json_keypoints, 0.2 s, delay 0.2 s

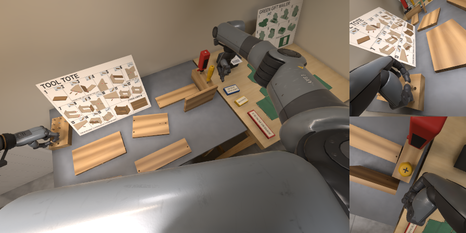R 574 -353 158, -85 1 -52, 52 1 -85, 0, tips 23 44 80, 24 47 124, 6 44 75, -13 40 67. L 400 549 61, 3 -4 -100, -66 75 -5, 0, tips 17 -35 107, 25 -53 109, 6 -45 64, -13 -42 58. Base. Head -9 62. Camera 113 -10 698, 46 -7 -89, -16 -99 0
{"right": {"points": [676.3, -354.3, 221.0, 568.7, -352.6, 166.9, 579.1, -352.5, 149.9], "thumb": [23.4, 43.8, 80.5], "index": [23.5, 47.4, 123.9], "middle": [5.6, 43.7, 74.7], "ring": [-13.1, 40.2, 66.6]}, "left": {"points": [397.1, 554.0, 180.9, 393.7, 556.6, 60.5, 406.9, 541.6, 61.5], "thumb": [17.2, -34.9, 107.0], "index": [24.5, -53.5, 108.8], "middle": [5.6, -44.8, 64.2], "ring": [-13.5, -42.0, 57.6]}, "base": [0.0, 0.0, 0.000], "head": [-0.159, 1.089]}

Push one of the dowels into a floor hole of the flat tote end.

{"right": {"points": [676.2, -354.5, 221.0, 568.6, -352.7, 167.0, 579.1, -352.6, 149.9], "thumb": [24.3, 43.6, 80.0], "index": [23.8, 47.3, 124.0], "middle": [5.6, 43.7, 74.6], "ring": [-12.9, 40.2, 66.5]}, "left": {"points": [403.3, 524.9, 208.3, 399.7, 527.2, 88.0, 413.8, 513.0, 89.0], "thumb": [18.8, -38.5, 105.7], "index": [24.5, -49.9, 106.5], "middle": [5.6, -44.8, 64.1], "ring": [-13.3, -41.2, 58.3]}, "base": [-0.1, 0.0, 0.000]}
